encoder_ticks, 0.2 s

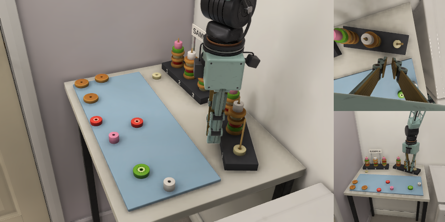R joints 71 51 96 0 33 45, 301 -785 74, 0 -1 -100, -90 43 -1, 20. Torso joints 222. Camera -300 -356 659, 73 -36 -58, -42 -90 2
2855,2623,3140,2045,2423,2558,20,222

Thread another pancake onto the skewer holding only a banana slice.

2815,2618,3154,2052,2420,2598,58,222
